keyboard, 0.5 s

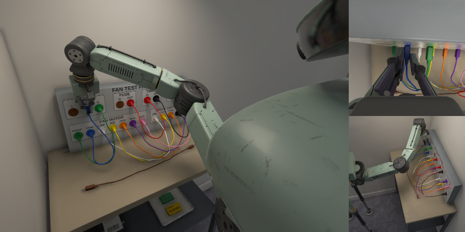R -319 322 638, -19 94 29, 82 -1 57, 12. Base. Camera 529, 3 46 89, 100 -7 0

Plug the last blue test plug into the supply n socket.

> d5 r2 s7 k3 l2 x12 B 1 0 0.0
